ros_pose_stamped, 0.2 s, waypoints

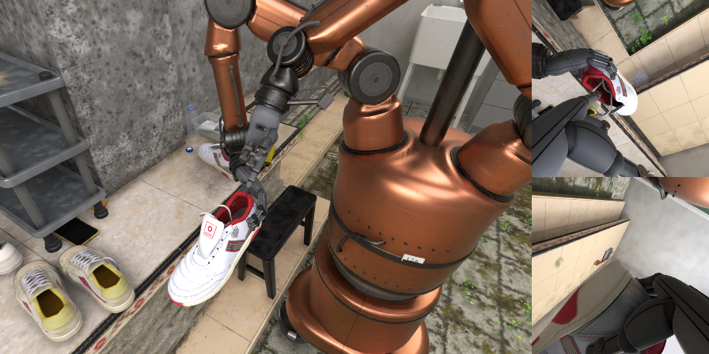R 342 -306 280, 92 3 -38, -3 100 -1, 61, tips 13 -1 105, 18 74 106, 4 72 106, -10 69 103. L 377 -257 453, 93 22 -29, 21 34 92, 77, tips 13 11 103, 16 -123 77, 4 -34 54, -8 -31 49. Camera 738 -45 779, -69 -36 -62, -49 87 5
right_pose: {position: {x: 0.3418, y: -0.3061, z: 0.2803}, orientation: {x: -0.015, y: 0.831, z: 0.006, w: 0.556}}
right_gripper: {position: 0.0613}
right_thumb: {thumb_x: 0.0135, thumb_y: -0.0010, thumb_z: 0.1054}
right_index: {index_x: 0.0185, index_y: 0.0741, index_z: 0.1056}
right_middle: {middle_x: 0.0036, middle_y: 0.0718, middle_z: 0.1061}
right_ring: {ring_x: -0.0098, ring_y: 0.0686, ring_z: 0.1028}
left_pose: {position: {x: 0.3766, y: -0.2565, z: 0.4532}, orientation: {x: 0.404, y: 0.694, z: 0.408, w: 0.435}}
left_gripper: {position: 0.0766}
left_thumb: {thumb_x: 0.0126, thumb_y: 0.0106, thumb_z: 0.1032}
left_index: {index_x: 0.0159, index_y: -0.1235, index_z: 0.0775}
left_middle: {middle_x: 0.0041, middle_y: -0.0338, middle_z: 0.0538}
left_ring: {ring_x: -0.0079, ring_y: -0.0314, ring_z: 0.0491}

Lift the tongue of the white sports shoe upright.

right_pose: {position: {x: 0.3416, y: -0.3062, z: 0.2809}, orientation: {x: -0.015, y: 0.830, z: 0.006, w: 0.558}}
right_gripper: {position: 0.0466}
right_thumb: {thumb_x: 0.0103, thumb_y: 0.0332, thumb_z: 0.1045}
right_index: {index_x: 0.0173, index_y: 0.0461, index_z: 0.1014}
right_middle: {middle_x: 0.0033, middle_y: 0.0566, middle_z: 0.1022}
right_ring: {ring_x: -0.0093, ring_y: 0.0615, ring_z: 0.1018}
left_pose: {position: {x: 0.3744, y: -0.2466, z: 0.4624}, orientation: {x: 0.414, y: 0.698, z: 0.402, w: 0.424}}
left_gripper: {position: 0.0765}
left_thumb: {thumb_x: 0.0126, thumb_y: 0.0103, thumb_z: 0.1033}
left_index: {index_x: 0.0159, index_y: -0.1243, index_z: 0.0762}
left_middle: {middle_x: 0.0041, middle_y: -0.0338, middle_z: 0.0537}
left_ring: {ring_x: -0.0079, ring_y: -0.0314, ring_z: 0.0490}
